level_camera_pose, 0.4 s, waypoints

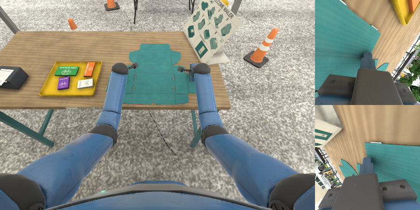R 206 686 665, 0 76 65, 0 65 -76, 0. L -222 686 658, -22 76 62, -26 -65 71, 0. Base. Head 0 57. Camera 1504, 0 84 54, 100 0 0
R551672416500576565500565424000 L444672415478576562474435571000 B500500500 E500500

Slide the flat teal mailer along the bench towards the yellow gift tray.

R554673404500576564500564424001 L446673403478577560474436572000 B499500500
